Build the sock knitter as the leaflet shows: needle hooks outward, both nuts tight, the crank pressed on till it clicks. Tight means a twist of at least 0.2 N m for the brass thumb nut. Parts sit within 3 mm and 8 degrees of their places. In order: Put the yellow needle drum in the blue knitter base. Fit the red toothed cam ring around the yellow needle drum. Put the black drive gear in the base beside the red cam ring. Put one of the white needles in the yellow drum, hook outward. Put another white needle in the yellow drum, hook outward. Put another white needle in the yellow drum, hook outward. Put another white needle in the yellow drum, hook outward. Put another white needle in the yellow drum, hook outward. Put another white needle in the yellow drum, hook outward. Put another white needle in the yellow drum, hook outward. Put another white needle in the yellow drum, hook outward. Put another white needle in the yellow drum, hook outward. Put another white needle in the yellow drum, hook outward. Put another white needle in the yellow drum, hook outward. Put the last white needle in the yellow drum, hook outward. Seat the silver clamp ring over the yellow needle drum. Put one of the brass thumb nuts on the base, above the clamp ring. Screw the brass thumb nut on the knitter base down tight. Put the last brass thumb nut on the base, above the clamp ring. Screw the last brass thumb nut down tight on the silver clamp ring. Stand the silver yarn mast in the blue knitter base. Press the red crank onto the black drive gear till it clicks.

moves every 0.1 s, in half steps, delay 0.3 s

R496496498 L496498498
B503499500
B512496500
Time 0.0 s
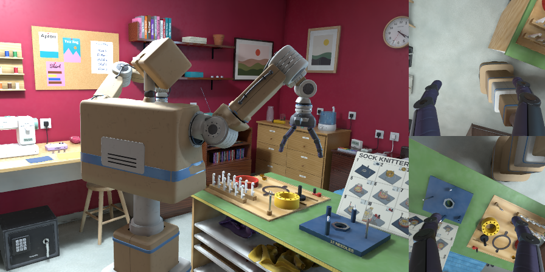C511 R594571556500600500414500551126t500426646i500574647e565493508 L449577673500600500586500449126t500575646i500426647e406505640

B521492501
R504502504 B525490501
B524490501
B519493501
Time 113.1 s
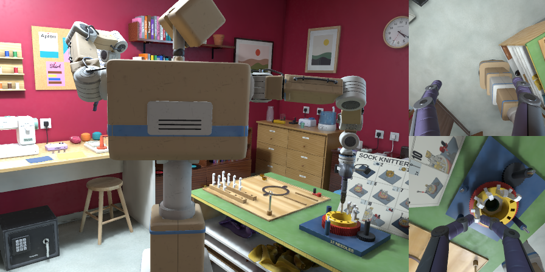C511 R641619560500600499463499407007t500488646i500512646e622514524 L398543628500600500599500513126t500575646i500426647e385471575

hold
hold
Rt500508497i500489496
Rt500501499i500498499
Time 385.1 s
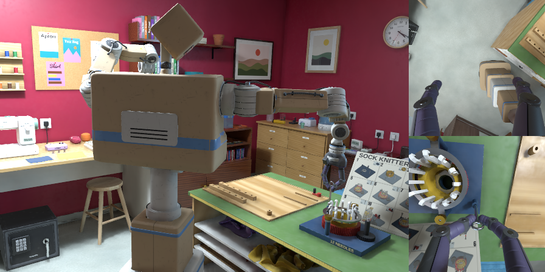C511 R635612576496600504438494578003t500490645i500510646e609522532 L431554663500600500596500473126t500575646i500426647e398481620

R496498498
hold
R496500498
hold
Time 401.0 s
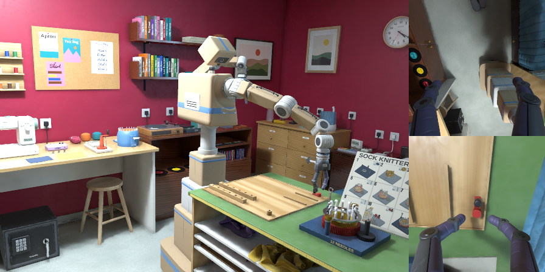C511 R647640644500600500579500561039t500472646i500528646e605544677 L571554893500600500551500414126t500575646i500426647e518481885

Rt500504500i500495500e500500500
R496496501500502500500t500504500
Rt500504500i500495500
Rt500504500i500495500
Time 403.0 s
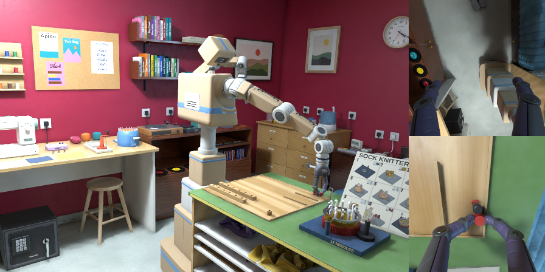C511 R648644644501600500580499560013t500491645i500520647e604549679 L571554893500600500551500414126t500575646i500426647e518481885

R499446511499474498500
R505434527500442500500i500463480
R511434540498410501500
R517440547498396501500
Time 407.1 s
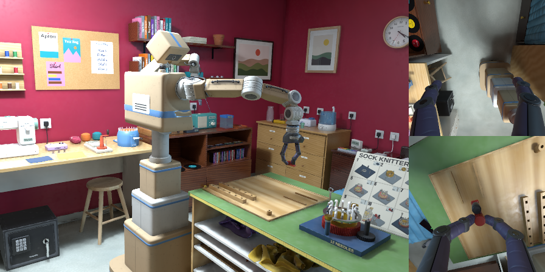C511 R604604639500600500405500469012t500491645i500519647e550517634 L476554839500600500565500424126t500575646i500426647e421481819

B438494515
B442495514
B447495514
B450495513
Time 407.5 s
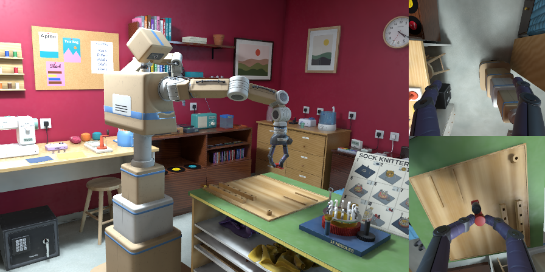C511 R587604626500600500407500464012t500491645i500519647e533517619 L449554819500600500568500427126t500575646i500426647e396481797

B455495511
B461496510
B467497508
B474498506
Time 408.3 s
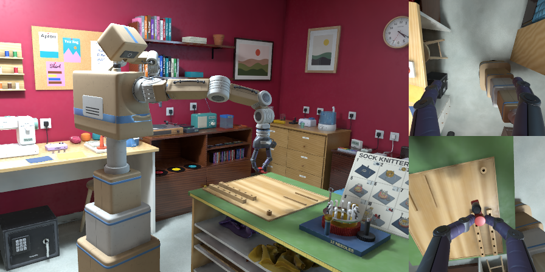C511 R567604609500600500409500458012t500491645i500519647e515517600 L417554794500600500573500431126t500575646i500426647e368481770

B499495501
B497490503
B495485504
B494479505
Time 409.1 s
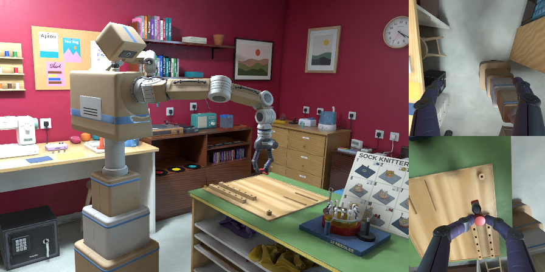C511 R571604603501600500410501456012t500491645i500519647e520517592 L417554785500600500574500433126t500575646i500426647e369481759

B487458510
B486453512
B485450513
B485448513
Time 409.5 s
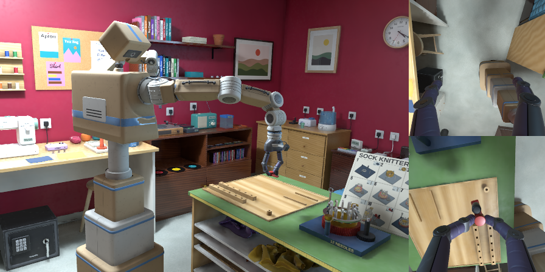C511 R581604594500600500411500454012t500491645i500519647e531517581 L422554772500600500576500435126t500575646i500426647e375481744

B484445514
B483445514
B483443514
B483443514
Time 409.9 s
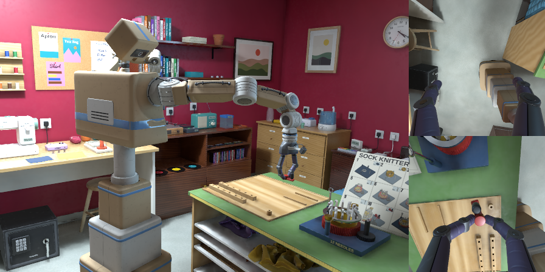C511 R595604582500600500413500450012t500491645i500519647e547517567 L430554753500600500579500438126t500575646i500426647e384481723

B483442515
B483441515
B483444514
B483444515
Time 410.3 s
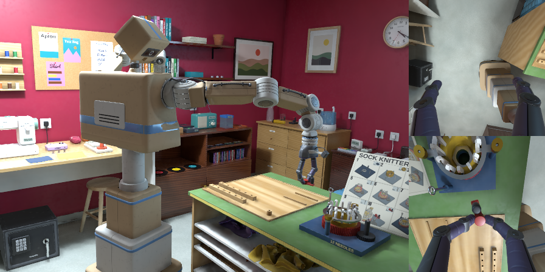C511 R612604569500600500415500447012t500491645i500519647e564517551 L439554732500600500581500442126t500575646i500426647e395481700

B485447514
B485449513
B486452512
B487455511
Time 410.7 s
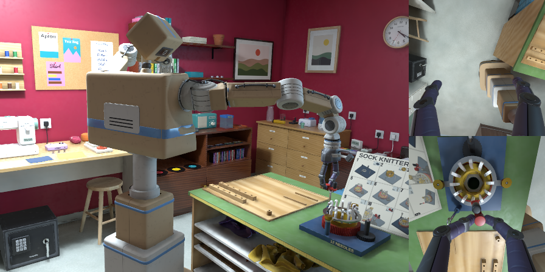C511 R629604557500600500418500443012t500491645i500519647e582517537 L449554712500600500584500445126t500575646i500426647e406481678

B487457511
B488462510
B490466509
B491470508
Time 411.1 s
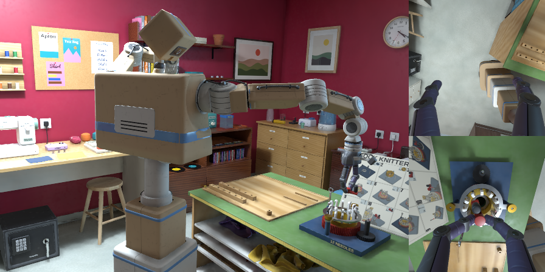C511 R644604547500600500420500440012t500491645i500519647e597517526 L459554696500600500586500448126t500575646i500426647e416481661

B493476506
B494481505
B495485504
B497490502
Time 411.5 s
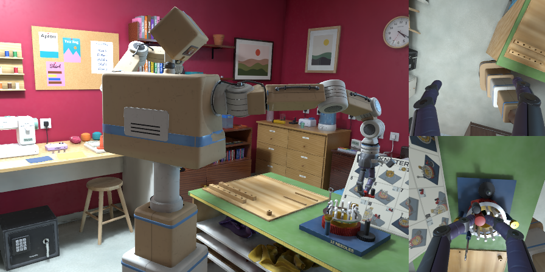C511 R655604541500600500422500438012t500491645i500519647e607516519 L465554684500600500587500451126t500575646i500426647e423481650

hold
hold
hold
hold
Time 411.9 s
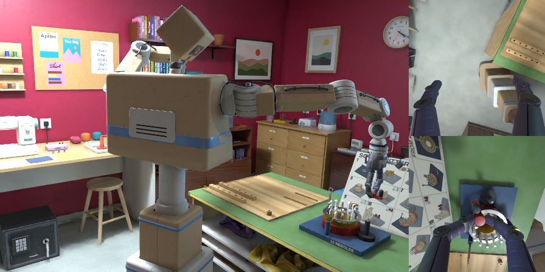C511 R659604538500600500422500437012t500491645i500519647e611516517 L468554680500600500587500451126t500575646i500426647e426481646

hold
R489516486
R479534477
R472546471500502500500
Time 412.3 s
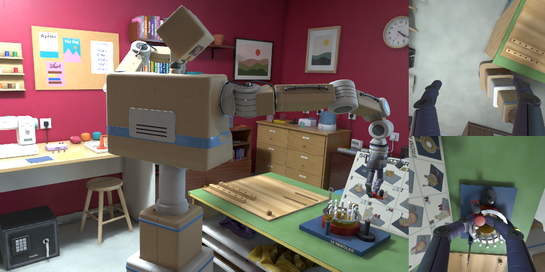C511 R658604538500600500422500437012t500491645i500519647e611517517 L468554680500600500587500451126t500575646i500426647e426481646

R469552465e495532462
R476542470502502500500e494530467
R484528479
R488514490
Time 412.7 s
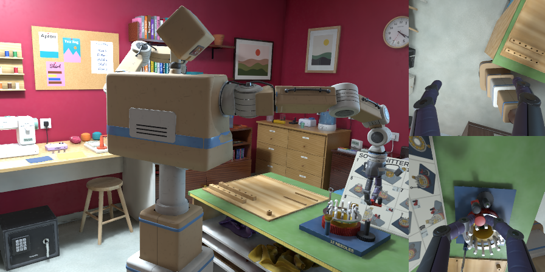C511 R655612534500600500422500438012t500491645i500519647e611519511 L468554680500600500587500451126t500575646i500426647e426481646

R493500497500500500500
hold
hold
R498496498500504500500
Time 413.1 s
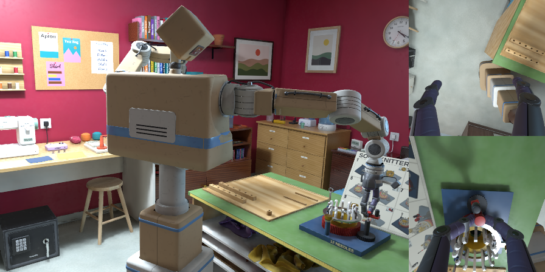C511 R652619530500600500421500438012t500491645i500519647e610524505 L468554680500600500587500452126t500575646i500426647e426481646

R502498500503526506500
R506500499504548511500
R504502501504544509500
R500502500501520504500
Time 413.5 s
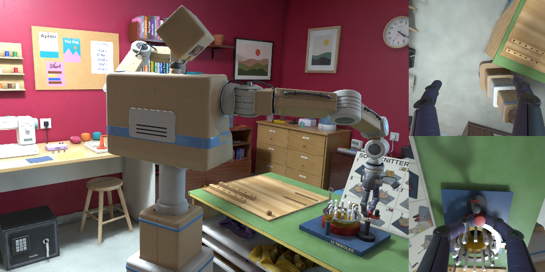C511 R652619530499600500419500441012t500491645i500519647e610524506 L468554680500600500587500451126t500575646i500426647e426481646

R498502498
R496502499
R496502499
R496502499
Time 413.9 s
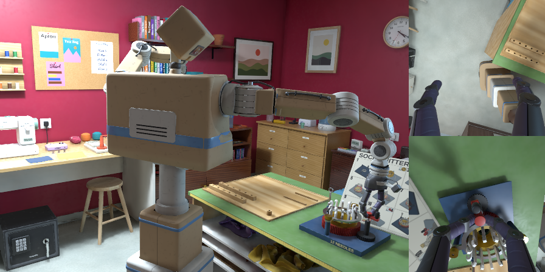C511 R653620530494600503407495462012t500491645i500519647e611526511 L468554680500600500587500451126t500575646i500426647e426481646

R496504499
R496506499
R496506499
R496504501
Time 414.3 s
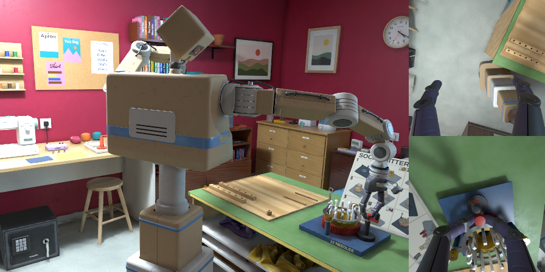C511 R653622530494600503408496462012t500491645i500519647e611527511 L468554680500600500587500451126t500575646i500426647e426481646

hold
R496498499
hold
hold
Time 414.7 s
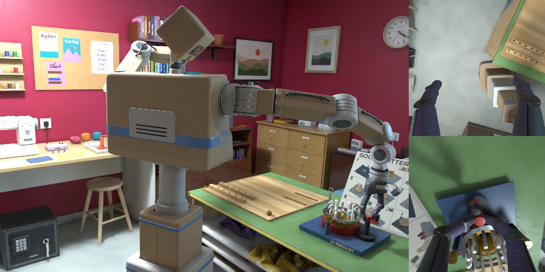C511 R653624530494600503408496462012t500491645i500519647e611528512 L468554680500600500587500451126t500575646i500426647e426481646

R496500499
hold
R496500499
R496502499
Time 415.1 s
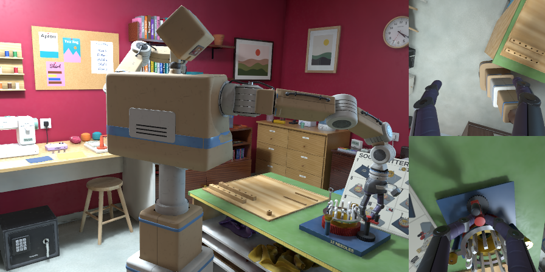C511 R653624530494600503408496462012t500490645i500519647e611528512 L468554680500600500587500451126t500575646i500426647e426481646

Ri500465482
hold
R498498498
R498496498
R496494499
R496492499
hold
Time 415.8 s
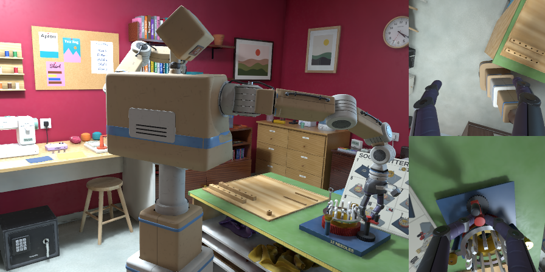C511 R653624530494600503408495462012t500490645i500519646e611528512 L468554680500600500587500451126t500575646i500426647e426481646

R498492498
hold
hold
hold
R496496499
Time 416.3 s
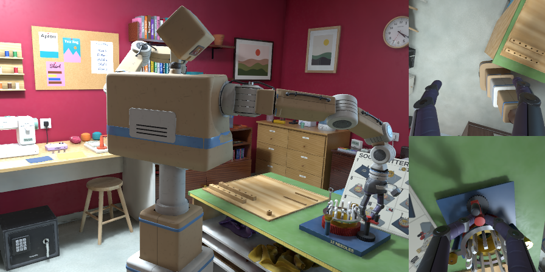C511 R653624530494600503408495462012t500490645i500519647e611528512 L468554680500600500587500451126t500575646i500426647e426481646

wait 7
Rt500515492i500474488
Rt500505498i500492497
Rt500499500i500501500
Rt500497500i500503500
Rt500494500i500505500
Rt500484500i500511500
Ri500509500
Rt500491500i500503500
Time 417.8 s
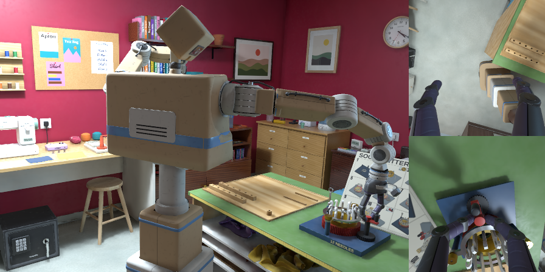C511 R653624530494600503408496462019t500486646i500522647e611528512 L468554680500600500587500451126t500575646i500426647e426481646

Ri500498500
hold
hold
hold
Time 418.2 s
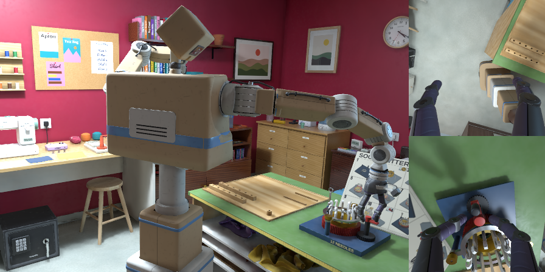C511 R653624530494600503408496462039t500473646i500529647e611528512 L468554680500600500587500451126t500575646i500426647e426481646

Ri500499500
hold
R496490499
R496464499
R495440493
R485430472
R470436449
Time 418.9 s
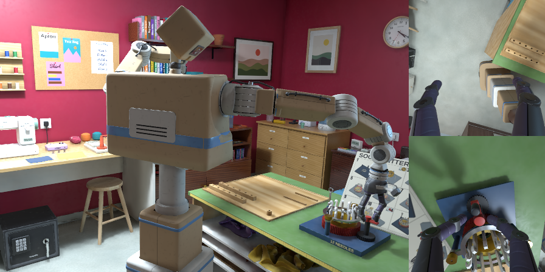C511 R653622530494600503408495462036t500473646i500526647e611526511 L468554680500600500587500451126t500575646i500426647e426481646

R455462423
R445484402
R445494402
R452496415
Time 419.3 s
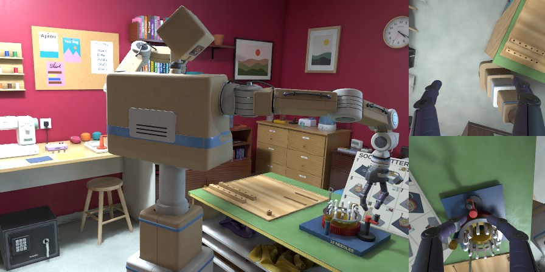C511 R650609522495600503407496462036t500473646i500526647e607522494 L468554680500600500587500451126t500575646i500426647e426481646

R462496436e470502449
R474496460e485492472
R486496480e490492490
R495496495
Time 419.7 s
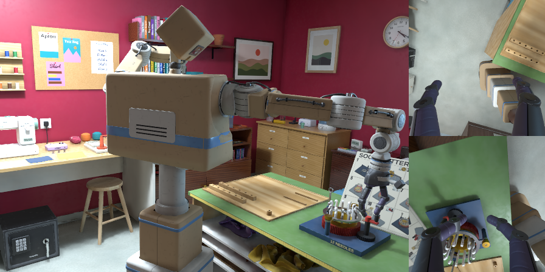C511 R639609502495600503407496462036t500473646i500526647e598525476 L468554680500600500587500452126t500575646i500426647e426481646

hold
hold
hold
hold
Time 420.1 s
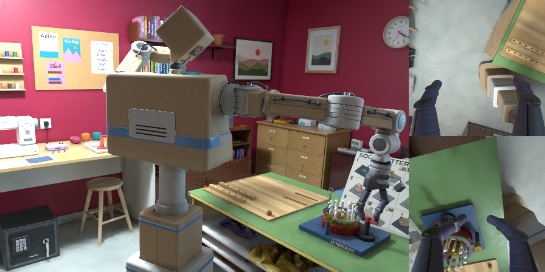C511 R637608499494600503408496462036t500473646i500526647e596524474 L468554680500600500587500452126t500575646i500426647e426481646

hold
hold
hold
hold
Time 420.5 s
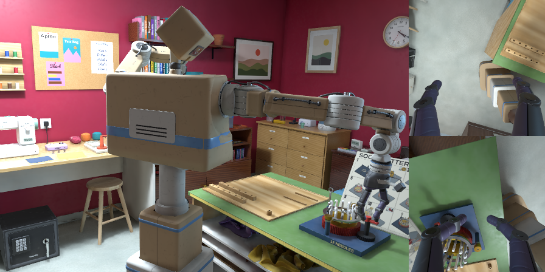C511 R637608499494600503408496462036t500473646i500526647e596524474 L468554680500600500587500451126t500575646i500426647e426481646

hold
hold
hold
hold
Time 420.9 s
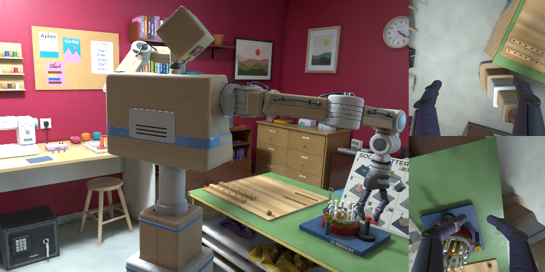C511 R637608499494600503408495462036t500473646i500526647e596524474 L468554680500600500587500451126t500575646i500426647e426481646

done
